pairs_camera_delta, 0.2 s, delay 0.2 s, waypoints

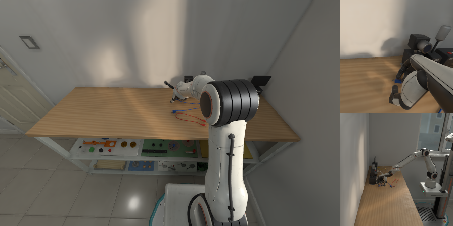R 35 -112 953, -36 44 82, 54 -61 57, 12, tips 24 43 155, 24 91 156, 9 62 106, -14 57 94, -30 55 85. Base. Camera 614, 0 -71 -71

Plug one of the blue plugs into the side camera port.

position x=-6 y=+17 z=-10 rotation rx=-1.2 ry=-1.4 rz=+1.5 grip=+1 thumb thumb_x=+0 thumb_y=+0 thumb_z=+0 index index_x=+0 index_y=+0 index_z=+0 middle middle_x=+0 middle_y=+0 middle_z=+0 ring ring_x=+0 ring_y=+0 ring_z=-1 little little_x=+0 little_y=+0 little_z=-1 | base forward=+0 left=+1 turn_left=+0.0
